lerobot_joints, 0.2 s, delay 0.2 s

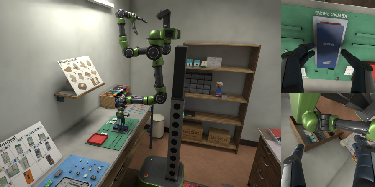R joints -34 80 95 7 101 -3, 306 -111 1761, -57 -42 -71, 50 51 -70, 126, tips 0 -75 146, 12 74 147, -12 74 147. L joints 3 -16 101 -40 -84 -89, 363 302 905, 0 0 -100, 0 100 0, 68, tips 0 43 146, 12 -43 147, -12 -43 147. Torso joints 823. Base. Camera -202 1627 1694, 26 -91 -31, -96 -28 2
{"right_j1.pos": -34.0, "right_j2.pos": 79.7, "right_j3.pos": 95.2, "right_j4.pos": 7.0, "right_j5.pos": 100.5, "right_j6.pos": -3.3, "right_grip.pos": 100, "right_thumb_x.pos": 0.0, "right_thumb_y.pos": -74.9, "right_thumb_z.pos": 145.6, "right_index_x.pos": 11.5, "right_index_y.pos": 73.6, "right_index_z.pos": 146.7, "right_middle_x.pos": -11.5, "right_middle_y.pos": 73.6, "right_middle_z.pos": 146.7, "left_j1.pos": 3.2, "left_j2.pos": -15.8, "left_j3.pos": 101.4, "left_j4.pos": -40.0, "left_j5.pos": -84.1, "left_j6.pos": -89.3, "left_grip.pos": 54, "left_thumb_x.pos": 0.0, "left_thumb_y.pos": 42.7, "left_thumb_z.pos": 145.9, "left_index_x.pos": 11.5, "left_index_y.pos": -42.9, "left_index_z.pos": 147.0, "left_middle_x.pos": -11.5, "left_middle_y.pos": -42.9, "left_middle_z.pos": 147.0, "t1.pos": 823.0, "forward.pos": 0.0, "left.pos": 0.0, "turn_left.pos": 0.0}

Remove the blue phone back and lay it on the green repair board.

{"right_j1.pos": -34.0, "right_j2.pos": 79.7, "right_j3.pos": 95.2, "right_j4.pos": 7.0, "right_j5.pos": 100.5, "right_j6.pos": -3.3, "right_grip.pos": 100, "right_thumb_x.pos": 0.0, "right_thumb_y.pos": -74.8, "right_thumb_z.pos": 145.6, "right_index_x.pos": 11.5, "right_index_y.pos": 73.6, "right_index_z.pos": 146.8, "right_middle_x.pos": -11.5, "right_middle_y.pos": 73.6, "right_middle_z.pos": 146.8, "left_j1.pos": 3.1, "left_j2.pos": -15.8, "left_j3.pos": 101.1, "left_j4.pos": -40.1, "left_j5.pos": -83.9, "left_j6.pos": -89.0, "left_grip.pos": 49, "left_thumb_x.pos": 0.0, "left_thumb_y.pos": 40.3, "left_thumb_z.pos": 145.8, "left_index_x.pos": 11.5, "left_index_y.pos": -38.4, "left_index_z.pos": 147.0, "left_middle_x.pos": -11.5, "left_middle_y.pos": -38.4, "left_middle_z.pos": 147.0, "t1.pos": 823.0, "forward.pos": 0.0, "left.pos": -0.1, "turn_left.pos": 0.0}
